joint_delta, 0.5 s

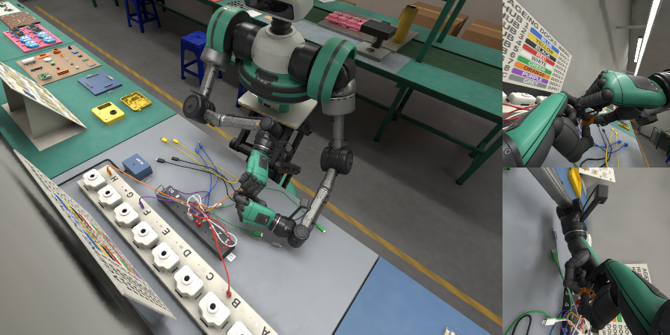R joints 50 -1 -77 103 -10 -92 21, 434 144 115, 54 -36 -76, 67 73 13, 0, tips 18 34 107, 19 53 109, 6 44 65, -10 40 58, -21 40 53. L joints 16 23 -3 78 121 -87 -34, 426 133 103, -44 -88 -20, -72 48 -50, 2, tips 16 -35 104, 18 -59 109, 7 -45 63, -10 -42 56, -22 -42 51. Torso joints 274. Base. Camera 860 415 796, -58 -34 -74, -56 83 6

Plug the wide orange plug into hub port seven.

R500501498499499502501501t502522485i505478482m500501497r499502498l500501498 L499501500503500501501511t501508502i499491499m500501508r500502509l501502507 B500500500
